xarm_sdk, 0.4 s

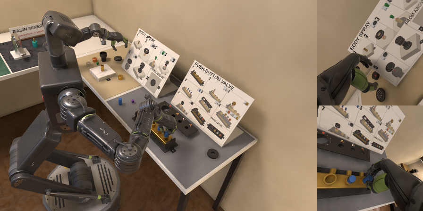R 455 -255 84, 0 -1 -100, 99 -14 1, 10, tips 13 35 123, 25 59 125, 5 60 125, -10 43 56, -22 42 51. L 416 481 164, 31 22 -93, -95 4 -31, 56, tips 15 -11 124, 24 -82 125, 6 -83 125, -10 -40 66, -22 -39 60. Base. Camera 37 -1032 1037, 32 68 -66, 93 -36 8
right.set_servo_cartesian([455.5, -255.2, 83.7, 179.7, 0.2, 81.7])
right.set_gripper_position(88)
right.move_thumb(13.4, 34.8, 123.4)
right.move_index(24.7, 59.5, 124.7)
right.move_middle(4.9, 60.0, 124.7)
right.move_ring(-10.0, 43.2, 55.8)
right.move_little(-21.6, 41.5, 51.3)
left.set_servo_cartesian([416.0, 481.0, 164.1, -161.7, 12.7, -88.5])
left.set_gripper_position(496)
left.move_thumb(15.0, -11.2, 124.4)
left.move_index(23.6, -81.9, 125.4)
left.move_middle(6.0, -82.5, 125.4)
left.move_ring(-10.1, -40.2, 66.4)
left.move_little(-21.5, -39.0, 59.6)
base.move(0.0, 0.0, 0.0)

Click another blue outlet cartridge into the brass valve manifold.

right.set_servo_cartesian([454.6, -255.6, 62.4, 179.7, 0.2, 81.7])
right.set_gripper_position(0)
right.move_thumb(17.3, 57.4, 114.4)
right.move_index(21.7, 46.5, 119.7)
right.move_middle(5.0, 47.1, 118.7)
right.move_ring(-10.1, 43.5, 55.5)
right.move_little(-20.9, 40.6, 52.0)
left.set_servo_cartesian([415.0, 481.2, 164.1, -161.8, 12.7, -88.5])
left.set_gripper_position(498)
left.move_thumb(15.1, -11.0, 124.4)
left.move_index(23.6, -82.0, 125.4)
left.move_middle(6.8, -82.6, 125.4)
left.move_ring(-10.1, -40.3, 66.7)
left.move_little(-20.7, -38.8, 59.4)
base.move(0.1, 0.0, 0.0)
